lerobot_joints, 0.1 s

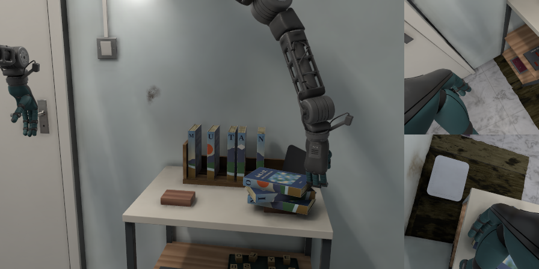R joints -7 65 -117 58 -77 -38 47, -118 -681 122, 54 -51 -67, -50 44 -75, 43, tips 15 18 124, 21 76 125, 4 76 125, -13 76 121. L joints -40 18 -6 127 12 -81 1, 171 241 246, -55 11 -83, -80 23 56, 96, tips 15 12 123, 21 -106 124, 4 -106 125, -13 -107 122. Torso joints 717. Base. Camera -1154 -115 507, 96 -17 -23, -18 -98 0
{"right_j1.pos": -7.1, "right_j2.pos": 64.8, "right_j3.pos": -117.4, "right_j4.pos": 57.9, "right_j5.pos": -77.2, "right_j6.pos": -37.7, "right_j7.pos": 46.5, "right_grip.pos": 44, "right_thumb_x.pos": 14.8, "right_thumb_y.pos": 18.4, "right_thumb_z.pos": 124.0, "right_index_x.pos": 20.8, "right_index_y.pos": 75.9, "right_index_z.pos": 125.2, "right_middle_x.pos": 4.3, "right_middle_y.pos": 75.9, "right_middle_z.pos": 125.2, "right_ring_x.pos": -12.7, "right_ring_y.pos": 76.4, "right_ring_z.pos": 121.4, "left_j1.pos": -40.4, "left_j2.pos": 18.1, "left_j3.pos": -6.0, "left_j4.pos": 126.7, "left_j5.pos": 11.8, "left_j6.pos": -80.7, "left_j7.pos": 0.6, "left_grip.pos": 100, "left_thumb_x.pos": 15.1, "left_thumb_y.pos": 12.0, "left_thumb_z.pos": 123.1, "left_index_x.pos": 21.1, "left_index_y.pos": -105.7, "left_index_z.pos": 124.2, "left_middle_x.pos": 4.0, "left_middle_y.pos": -106.2, "left_middle_z.pos": 125.3, "left_ring_x.pos": -12.5, "left_ring_y.pos": -106.9, "left_ring_z.pos": 121.6, "t1.pos": 716.6, "forward.pos": 0.0, "left.pos": 0.0, "turn_left.pos": 0.0}

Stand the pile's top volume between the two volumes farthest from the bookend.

{"right_j1.pos": -6.1, "right_j2.pos": 66.3, "right_j3.pos": -116.5, "right_j4.pos": 61.8, "right_j5.pos": -74.9, "right_j6.pos": -36.9, "right_j7.pos": 42.2, "right_grip.pos": 45, "right_thumb_x.pos": 14.7, "right_thumb_y.pos": 18.9, "right_thumb_z.pos": 123.9, "right_index_x.pos": 20.8, "right_index_y.pos": 76.0, "right_index_z.pos": 125.2, "right_middle_x.pos": 4.3, "right_middle_y.pos": 76.4, "right_middle_z.pos": 125.2, "right_ring_x.pos": -12.7, "right_ring_y.pos": 76.5, "right_ring_z.pos": 121.8, "left_j1.pos": -40.4, "left_j2.pos": 18.1, "left_j3.pos": -6.0, "left_j4.pos": 126.7, "left_j5.pos": 11.8, "left_j6.pos": -80.7, "left_j7.pos": 0.6, "left_grip.pos": 100, "left_thumb_x.pos": 15.0, "left_thumb_y.pos": 12.0, "left_thumb_z.pos": 123.1, "left_index_x.pos": 21.1, "left_index_y.pos": -105.7, "left_index_z.pos": 124.2, "left_middle_x.pos": 4.0, "left_middle_y.pos": -106.2, "left_middle_z.pos": 125.3, "left_ring_x.pos": -12.6, "left_ring_y.pos": -106.9, "left_ring_z.pos": 121.5, "t1.pos": 716.6, "forward.pos": 0.0, "left.pos": -0.2, "turn_left.pos": 0.0}
